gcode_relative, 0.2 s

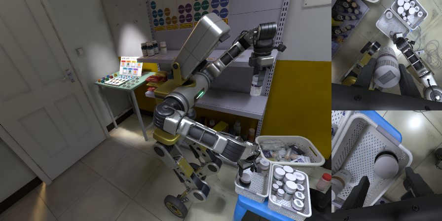R 374 42 572, 0 0 -100, -60 -80 0, 70. L 340 135 1111, 0 0 -100, 51 -86 0, 43. Base. Camera 424 -638 1448, -55 64 -53, 81 57 -15

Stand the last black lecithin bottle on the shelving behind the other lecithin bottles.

T1 G91 G1 X-0.3 Y0.1 Z-0.9
T2 G91 G1 X0.0 Y0.0 Z0.0 A0.0 B0.0 C0.0 S32.6
